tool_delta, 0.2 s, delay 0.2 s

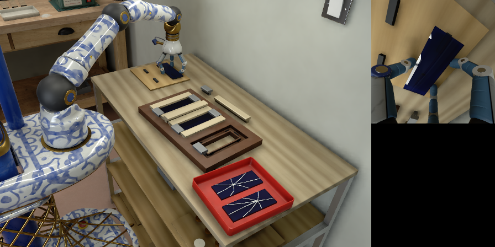R -40 731 1405, -1 100 0, 85 1 53, 74, tips 0 -46 144, 38 23 144, -38 23 144. Base. Camera 1592, 2 59 80, 100 -3 0

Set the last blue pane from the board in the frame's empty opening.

R500500499500500500470t500514500i486489499m514490500
